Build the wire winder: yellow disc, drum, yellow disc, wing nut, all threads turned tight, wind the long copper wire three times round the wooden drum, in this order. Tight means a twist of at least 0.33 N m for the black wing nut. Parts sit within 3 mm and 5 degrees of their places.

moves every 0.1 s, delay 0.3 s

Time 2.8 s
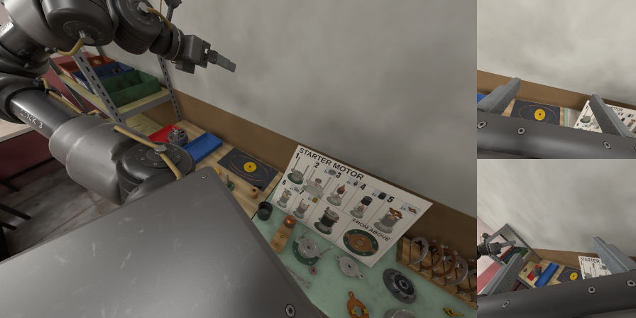C547 R584533286483507598591538513110e636556179 L486539380562550561574487434110e386527329

hold
hold
hold
R500510501497501500480 L510500501500503498480
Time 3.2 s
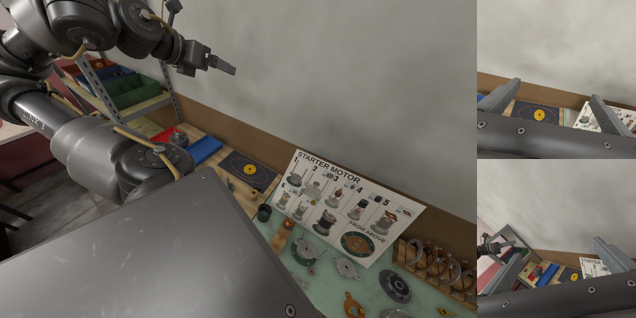C547 R584535286483507598591538513110e636558179 L486541380562550560574487434110e386528329

R501523502494502500500 L523502503499506496500
R503542504489504500500 L541505507498510494500
R505556505486505500500 L555508509497513493500
R506566502483506499500 L564513506496514493500
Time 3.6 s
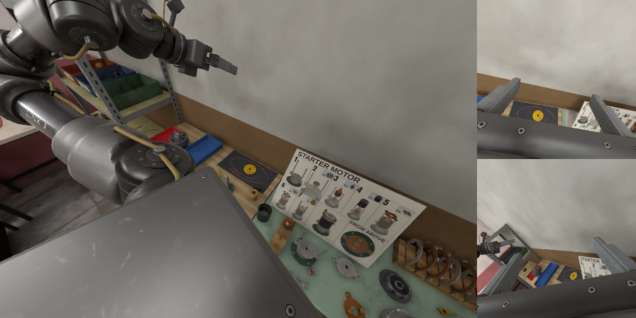C547 R584539287484511598592539510105e636558180 L490541381566548558571485432102e388530334

R507569498482507499500 L566517502496514493500
R508568493482507498500 L565520496495513494500
R507568489483507497500 L563521490495513495500
R508567485483507496500e499507509 L561524485494513496500
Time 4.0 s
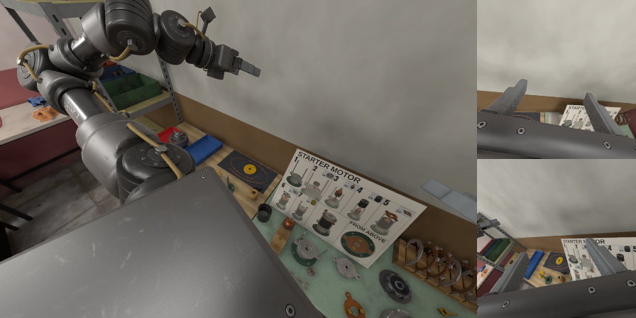C547 R586560287491529595592539497090e635560181 L510545383578545544558476422090e397535348

R509567482483507496500e499505508 L559526482494512498500
R511565478482506495500e500503506 L557528478495511499500
R512564474482506494500e500496507 L555530473496511500500
R514561470483506493500e500488506 L551532469496511501500
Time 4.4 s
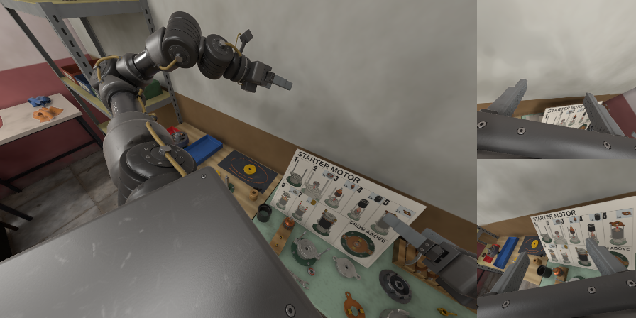C547 R589588283502550586592532479090e635565185 L535555379587542526541467415090e416545367

R515559468483507493500e502485510 L547532465497510502500
R515555466484506493500e499486511 L543534462498510504500
R515549466485505493500e499489512 L540536460499510505500
R512538471488504494500e501491513 L536539458500510506500
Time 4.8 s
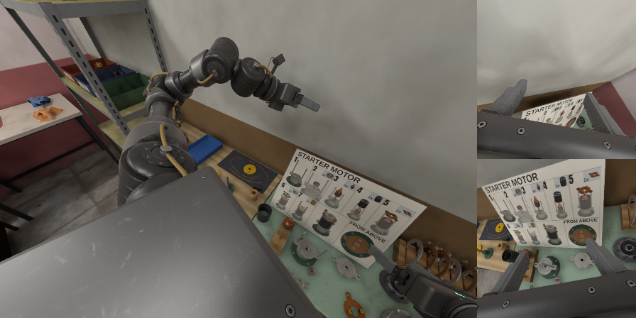C547 R594613272514568572592518466090e635564187 L557567368589544509528461412090e440560378

R509524480491502496500e499491511 L531539457501509506500
R505512490495501498500e500492507 L525542455502509507500
L519545454504510508500
L513547456506509509500
